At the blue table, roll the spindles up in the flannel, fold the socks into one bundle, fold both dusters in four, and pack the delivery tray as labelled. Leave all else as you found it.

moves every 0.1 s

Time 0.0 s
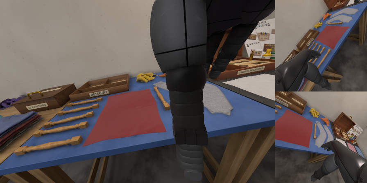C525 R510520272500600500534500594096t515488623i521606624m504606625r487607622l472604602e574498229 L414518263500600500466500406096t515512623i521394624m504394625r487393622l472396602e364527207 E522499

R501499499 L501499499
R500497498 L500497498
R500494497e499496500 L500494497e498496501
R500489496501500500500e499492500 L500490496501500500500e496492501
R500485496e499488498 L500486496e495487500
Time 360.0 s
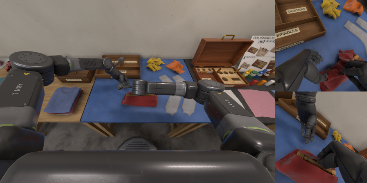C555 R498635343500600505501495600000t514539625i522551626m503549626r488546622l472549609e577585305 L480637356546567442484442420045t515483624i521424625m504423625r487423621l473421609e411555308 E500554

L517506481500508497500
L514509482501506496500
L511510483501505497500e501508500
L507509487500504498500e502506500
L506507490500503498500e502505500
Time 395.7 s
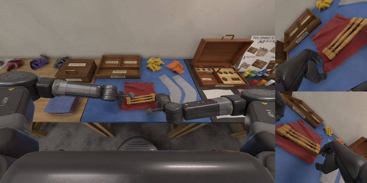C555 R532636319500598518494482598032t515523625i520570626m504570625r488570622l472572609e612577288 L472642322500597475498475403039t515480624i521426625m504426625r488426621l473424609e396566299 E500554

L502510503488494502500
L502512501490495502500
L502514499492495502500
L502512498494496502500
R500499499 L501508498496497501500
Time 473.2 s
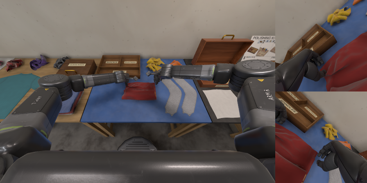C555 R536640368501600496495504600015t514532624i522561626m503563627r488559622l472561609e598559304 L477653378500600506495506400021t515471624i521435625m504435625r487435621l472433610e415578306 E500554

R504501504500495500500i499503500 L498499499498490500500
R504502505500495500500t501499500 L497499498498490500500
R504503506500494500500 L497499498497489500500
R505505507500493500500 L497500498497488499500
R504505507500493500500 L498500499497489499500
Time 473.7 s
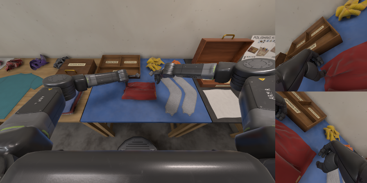C555 R539641372501600496484504599020t515530624i521564626m503565625r488565622l472567610e598558304 L475653377500600501515501401021t515471624i521435625m504435625r487435621l472433610e419579306 E500554

R503503505 L498500499498493500500
L499499499
hold
hold
L500499498500500500500t500496500i500504500m500505500r500504500l500506500
L500499497
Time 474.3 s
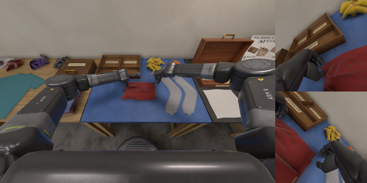C555 R540642373501600496481504598020t515529624i521564626m503565625r488565622l472567610e597558304 L475653377500600499521499402020t516470624i521436625m504436625r487435621l472434610e420579307 E500554

L500500496i500504500m500505500r500504500l500506499
L500500496t499496500i500504500m500505500r500504500l500507499
L500500496i500504500m500505500r500504500
L500500496t500497500i500505500m500505500r500504500l500505500
L500500496t500496500i500505500m500505500r500504500l501505500
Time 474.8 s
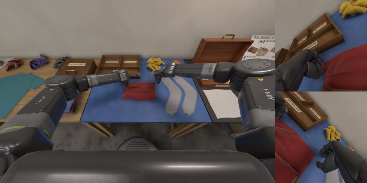C555 R540642373501600496481504598020t515529624i521564626m503565625r488565622l472567610e597558304 L475653376500600500521499402006t515464624i521442625m504444625r487442621l472444609e419579306 E500554

L500500496i500505500m500505500r500504500e501497501
Lt500496500i500506500m500505500r500504500l501505500
L500500498t500496501i500506500m500506500r500505500l500504500
Lt500496500i500506499r500505500
Lt500494500i500507498r500505500
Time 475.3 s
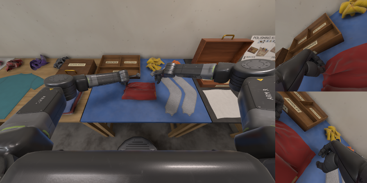C555 R540643374501600496481504598020t515529624i521564626m503565625r488565622l472567610e597558304 L476653375500600500521500402000t515461625i521447626m504451626r487448621l472450609e419578307 E500554

Lt500493499r500504500
Lt500493497m500503498
Lt501485494i499510496m501505497
Lt502478490i498514494m501507496
Lt502477490
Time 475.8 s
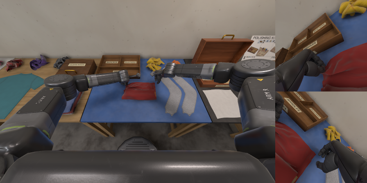C555 R540643374501600496481504598020t515529624i521564626m503565625r488565622l472567610e597558304 L476653375500600499521499402000t515459625i521449626m504452626r487453621l472451609e419579307 E500554

R499499500 L499500499500501500500
R496501503501501500500 L499498498500506500500m501507497
R493503505502503501500 L499496498500511500500
R493504505502504501500 L499494498501514500500
R494505505501504500500 L499493497501515500500m500507496
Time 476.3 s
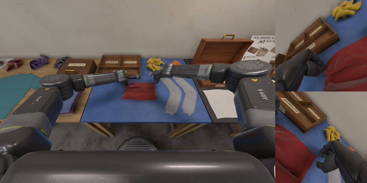C555 R537644376500600498485502599020t515529624i521564626m503565625r488565622l472567610e595560305 L475652374500600500505500400000t514459625i520449626m505452626r487453621l472451609e416577306 E500554

R494505504501504500500 L498493497500514500500
R494505503502505500500 L499493498500512499500
R495505502501505500500 L499492498500511499500
R496506502501505500500 L499492497500510500500
R497505502501504500500 L499494497500510500500
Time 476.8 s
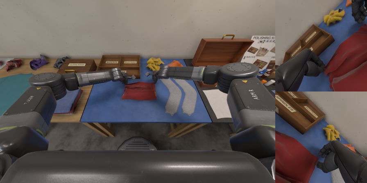C555 R535648378500600500494500600020t515529624i521564626m503565625r488565622l472567610e591564307 L475648373500600500483500401000t514459625i520449626m503452626r487453621l472451609e410574305 E500554

R498505500501504500500 L500495498500510500500
R499505500501503500500 L499496498500507500500e497493501
R500504500500502500500 L499496498500504500500
R500504499500501500500
R500503499500501500500 L500497498
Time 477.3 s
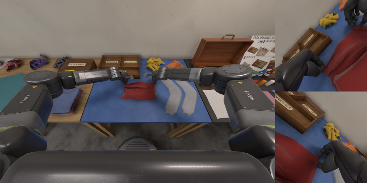C555 R535651378500600500498500600020t515529624i521564626m503565625r488565622l472567610e589566307 L475647373500600500474500403000t514459625i520449626m503452626r487453621l472451609e409571304 E500554

R500504499500501500500 L500498498500501500500
R500503499500501500500 L500498499
R499503499500501500500 L500498499500501500500
R499502499501501500500
R500501499501501500500 L500498499500501500500
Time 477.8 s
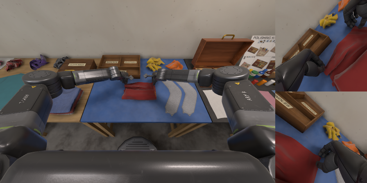C555 R534653378500600501500499600020t515529624i521564626m503565625r488565622l472567610e588568307 L475647373500600499472499404000t514459625i520449626m503452626r487453621l472451609e408571304 E500554

L500499499
hold
Lt503478491
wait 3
L501499499
hold
hold
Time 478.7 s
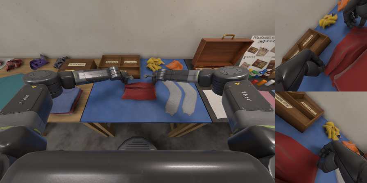C555 R534653379500600501500499600020t515529624i521564626m503565625r488565622l472567610e588568307 L475647373500600499472499404000t514459625i520449626m503452626r487453621l472451609e408571304 E500554

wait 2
L501493497
R500500499 L501489496501500500500
L501487495
R500499499501501500500 L501489494
L502489495
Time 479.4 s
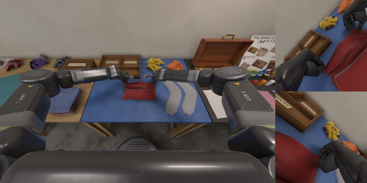C555 R534653379500600501501499600020t515529624i521564626m503565625r488565622l472567610e588569307 L476642371500600500472500404000t514459625i520449626m503452626r487453621l472451609e407569304 E500554

R500500499 L502490495
L501491494
Rt500500501 L501492494
L501492494
L501493494
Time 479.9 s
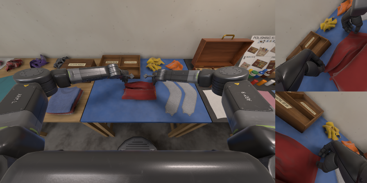C555 R534653379500600501501499600020t515530625i521564626m503565625r488565622l472567610e588569307 L477638368500600500472500404000t514459625i520449626m503452626r487453621l472451609e405568304 E500554

hold
hold
L500499499
hold
R500500498t500504500i500496500m501497500r500497500l500496500
R500500497t500506500i500493500m501495500r500495500l500494500
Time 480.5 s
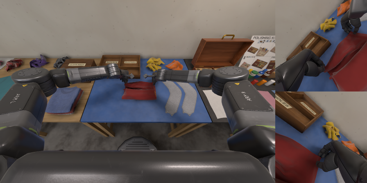C555 R534653378500600501501499600017t515531625i521562626m504563625r488563622l472565610e588569307 L477637368500600500472500404000t514459625i520449626m503452626r487453621l472451609e405567304 E500554

R500500497t500506500m500495500r500495500
R500500497t500507500i500493500m500495500r500495500l500494500
R501500496t500507499i500493499m500495500r500495500l500494500
R501500496t500507499i500493499m500495500r500495500l500494500
R500500496t500507500i500493499m500495500r500494500l500494500e500498500
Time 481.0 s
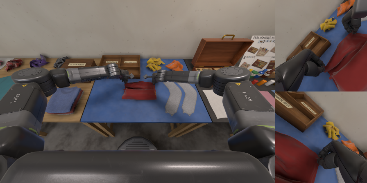C555 R534653377500600501501499600000t515539625i521553626m504555625r487555622l472555610e589569307 L477637368500600500472500404000t514459625i520449626m503452626r487453621l472451609e405567304 E500554

R500500497t500506500m500495500r500494500l500494500e499498501
R500500497t500507499i500494498m500495499r500494500l501494500
Rt501505499i500496499m500494499r500494500
Rt501503499i500496499m500495499
Rt502511496i499492497m500497498
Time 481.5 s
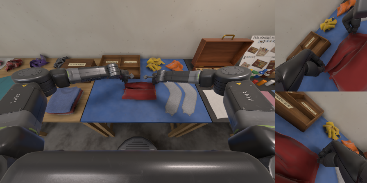C555 R534653376500600502501498600000t514540626i522552626m504551626r487547622l473549610e589568307 L477637368500600500472500404000t514459625i520449626m503452626r487453621l472451609e405567304 E500554

Rt503519493i498488495m501495497
Rt503525490i498485494m501494496
hold
hold
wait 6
R501495498501499500500 L500498499
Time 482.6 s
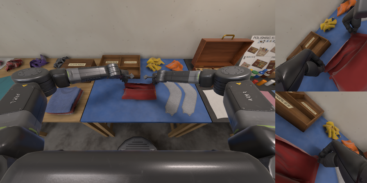C555 R534653376500600501501499600000t513541625i521551626m504552626r487547622l473549610e589568307 L477637368500600500472500404000t514459625i520449626m503452626r487453621l472451609e405567304 E500554

R501489496 L499497499
R500485495 L499496499
R500485493500499500500 L499495499500501500500
R499485492 L499494499
R500484493500499500500 L499494499
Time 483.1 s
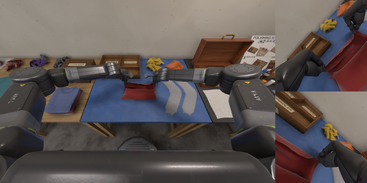C555 R534646373500600502499498600000t513541625i521551626m504552626r487547622l473549610e593564306 L476635368500600500471500404000t514459625i520449626m503452626r487453621l472451609e404566303 E500554

R500485492501498500500 L499493497501500499500
R500484490501498500500e507489498 L498491495502500499500
R500483488501498500500 L498489493503500499500
R500484487501498500500 L498488492e493493497
R500486486502497500500 L498488491502500500500
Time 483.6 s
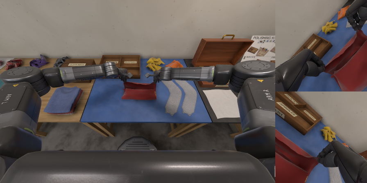C555 R534638368500600504495496600000t513541625i521551626m504552626r487547622l473549610e598559304 L475631365501600504471504404000t514459625i520449626m503452626r487453621l472451609e401565302 E500554

R499486485 L498489490502500500500
R500487485502498500500 L499491490503500499500
R500488485503497501500 L499491489503500499500
R500490483503497501500 L499492488503500499500
R500490483503498500500 L500493487503500499500
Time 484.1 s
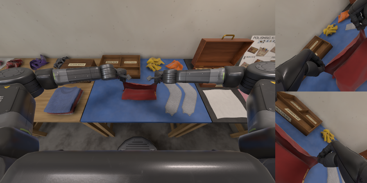C555 R534632360499600509490491599000t513541625i521551626m504552626r487547622l473549610e604557300 L475626360503600509472509405000t514459625i520449626m503452626r487453621l472451609e396563299 E500554

R500492483503498500500 L499495486503500499500
R500495483503498500500e508498494 L499496485503500499500
R500498483503498500500 L499498485503500499500
R500499483504498501500 L499500484503500499500
R500501483503497501500 L500501483503500499500
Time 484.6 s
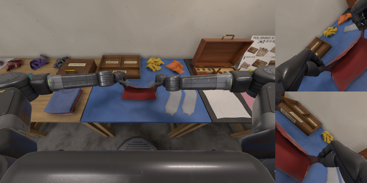C555 R534631352498599516487484598000t513541625i521551626m504552626r487547622l473549610e609558296 L474626353505599515472515405000t514459625i520449626m503452626r487453621l472451609e392566295 E500554

R500501483504497501500 L500502482504500499500e492504493
R500502484504498500500 L500502482504500499500
R500503485504498500500 L499503482503500499500
R500504486504498500500 L499504483503500499500
R500505487503498501500 L500506484504500499500
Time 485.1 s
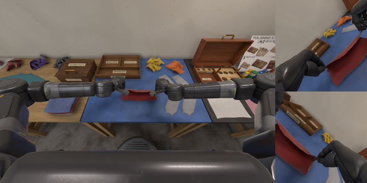C555 R534632345496597523483477596000t513541625i521551626m504552626r487547622l473549610e612562292 L474627344506597521472522407000t514459625i520449626m503452626r487453621l472451609e389569292 E500554

R499506488503498501500 L500509484504500499500
R500508488504498501500e502507496 L499510485504500499500
R500508489504499501500 L499510486504500499500
R500507491504499501500 L500510488503500499500
R500504495 L500506492502500499500
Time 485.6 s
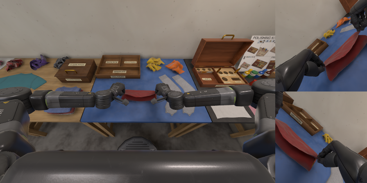C555 R534637340494596529481471594000t513541625i521550626m504552626r487547622l473549610e614566290 L474633338508596528473529408000t514459625i520449626m503452626r487453621l472451609e387575288 E500554

hold
hold
L500499500
hold
hold
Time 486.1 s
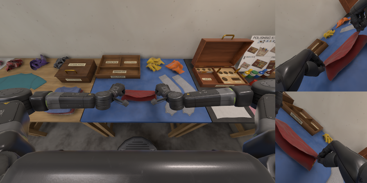C555 R534637340494596529481471594000t513541625i521550626m504552626r487547622l473549610e614567290 L474633337508596528473529408000t514459625i520449626m503452626r487453621l472451609e387576287 E500554

R500502496503500500500 L500506495503500499500
R500505492505500501500 L500512491505500499500
R500507491506500501500 L499514489505500499500e499512493
R500505492506500501500 L499512491505500498500
R500505493505500501500 L499511493505500498500
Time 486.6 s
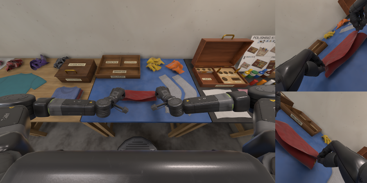C555 R534639337492593537481462591000t513541625i521550626m504552626r487547622l473549610e614571288 L474639334511593536474537411000t514459625i520449626m503452626r487453621l472451609e387581284 E500554

R500505494504500501500 L500510494505500499500
R500504495504500501500 L500509495504500499500
R500504496504500501500 L500507496504500499500
R500503497504500501500 L500505496504500499500
R500502497503500501500 L500505497503500499500
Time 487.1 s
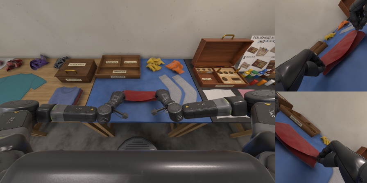C555 R534642336491589544482455588000t513541625i521550626m504552626r487547622l473549610e615576286 L474643332512590543475544414000t514459625i520448626m503452626r487453621l472451609e387586281 E500554

R500501498502500500500 L500503498
hold
hold
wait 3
R500500500 L499499501
hold
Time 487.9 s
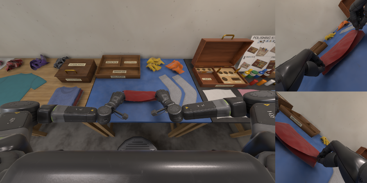C555 R534642336491589545482454587000t513541625i521550626m504552626r487547622l473549610e614577286 L474644333513589543475545414000t514459625i520448626m503452626r487453621l472451609e387587280 E500554

L499499500501500500500
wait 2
Ri499487495
R500499499501500500500t503515494i499493497m500498498r500505500l499504500 L500500499t503486494i501508497m501501498r500496501l499496501
Rt502500498i500507501m500506499r500509500l498512501 Lt502501498i501496499m501491499r500490501l500492501
R500500498t501489499i500514501m500510499r499519502l499517500 L501500498501500499500t501511500i501488501m501486500r500486501l500485500
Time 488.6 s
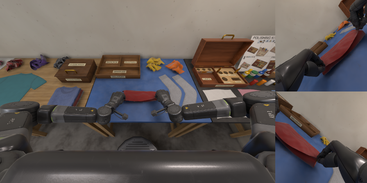C555 R534642336491589545482454587000t513541625i521550625m504553625r487551622l472553610e614577285 L474644332513589544475546415000t515458624i521448626m504450625r487449622l472448610e387587280 E500554

R500500497t502487499i500515501m500512500r500513500 Lt500514501i500487500m501488500r501490500l500488500
R500500497501500501500t502487500i500514499r500509499 L500499497t500513501i500489500m500490500r501493499l501494499
R501499496t501494500i499506498l501503499 L499499496501500500500t500505500i500496499r500494499l500494500
R501500495501500500500t500499500i500501499 L498500495
R501500493501500500500 L497500495501500500500
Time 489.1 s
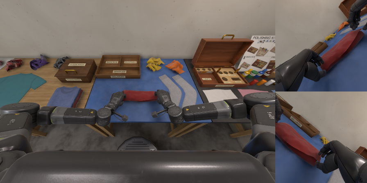C555 R534642334490588546482453586023t515528624i521566625m504565625r487565621l472566609e615578284 L474644331514588545475547416022t515471624i521435625m504435625r487435621l472434609e386588279 E500554

R502499492501500500500l500501500 L497499494l500499500
R504498490500501500500e502498498 L496497491500499500500
R504496488499502500500 L495495489499498500500
R503493487498502500500 L495492489498498500500e497495499
R503492488497502499500 L496491491497498501500
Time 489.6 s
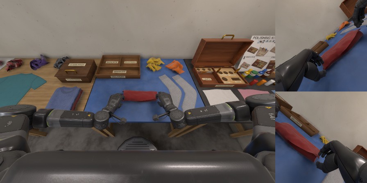C555 R536641328491588546484453587021t515529624i521565625m504565625r487565621l472567609e617577283 L472643326513589545477547415022t515471624i521435625m504435625r487434621l472433609e384587277 E500554

R502491491496503499500 L498489494496496501500
R500490494494503499500 L500488496494495501500
R500489496493503499500 L501487498493496501500
R499487496493503499500 L501486499493496502500
R499485497493503499500 L501484499493495502500
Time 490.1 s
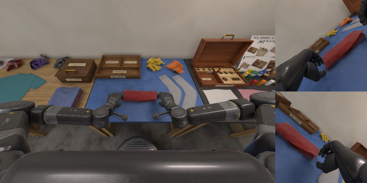C555 R537636325495593537488463592021t515529624i521565625m504565625r487565621l472567609e617574284 L471637324507593536483537409022t515471624i521435625m504435625r487434621l472433609e385585280 E500554

R499486498493503499500 L501484499494496502500
R500491499 L500489500496498501500
hold
hold
hold
